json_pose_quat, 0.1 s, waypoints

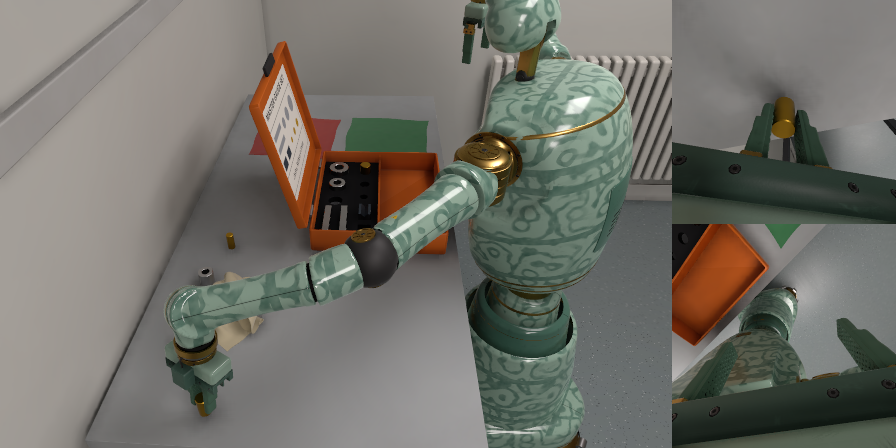R 294 -187 367, 0 0 -100, 0 -100 0, 110. L 359 785 39, -1 14 -99, -100 -1 1, 23. Base. Camera -151 1086 861, 45 -64 -62, -83 -56 -2
{"right": {"position": [0.294, -0.187, 0.367], "rotation": [0.000, -1.000, 0.000, 0.001], "gripper": 0.110}, "left": {"position": [0.359, 0.785, 0.039], "rotation": [0.048, -0.710, 0.701, 0.053], "gripper": 0.023}, "base": [0.000, 0.000, 0.000]}

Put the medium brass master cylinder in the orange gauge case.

{"right": {"position": [0.294, -0.187, 0.366]}, "left": {"position": [0.355, 0.777, 0.075], "rotation": [0.048, -0.709, 0.701, 0.053], "gripper": 0.000}}
